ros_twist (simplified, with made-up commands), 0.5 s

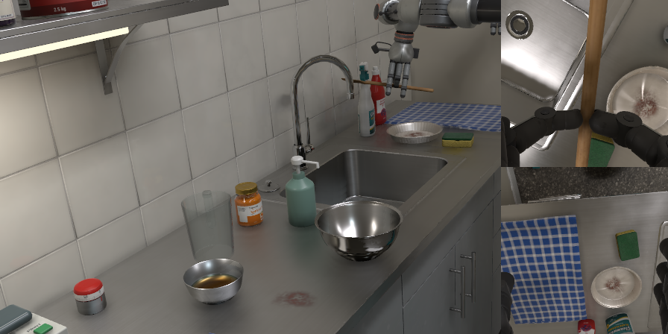R 416 -248 369, 0 0 -100, 0 100 0, 126, tips 0 -75 145, 23 74 147, 0 74 147, -23 74 147. L 689 17 222, 18 9 -98, 42 -91 0, 4, tips 0 13 129, 23 -85 143, 0 -9 131, -23 -78 145. Base. Camera -171 1869 685, 60 -73 -32, -79 -60 -11

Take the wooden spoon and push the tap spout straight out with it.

right_twist: {linear: {x: 0.000, y: 0.000, z: 0.000}, angular: {x: 0.00, y: 0.00, z: 0.00}}
right_gripper: {position: 0.126}
right_thumb: {thumb_x: 0.000, thumb_y: 0.000, thumb_z: 0.000}
right_index: {index_x: 0.000, index_y: 0.000, index_z: 0.000}
right_middle: {middle_x: 0.000, middle_y: 0.000, middle_z: 0.000}
right_ring: {ring_x: 0.000, ring_y: 0.000, ring_z: 0.000}
left_twist: {linear: {x: -0.042, y: 0.094, z: -0.004}, angular: {x: 0.00, y: -0.01, z: -0.09}}
left_gripper: {position: 0.000}
left_thumb: {thumb_x: 0.000, thumb_y: 0.000, thumb_z: 0.000}
left_index: {index_x: 0.000, index_y: 0.000, index_z: 0.000}
left_middle: {middle_x: 0.000, middle_y: 0.000, middle_z: 0.000}
left_ring: {ring_x: 0.000, ring_y: 0.000, ring_z: 0.000}
cmd_vel: {linear: {x: 0.000, y: 0.000}, angular: {z: 0.000}}
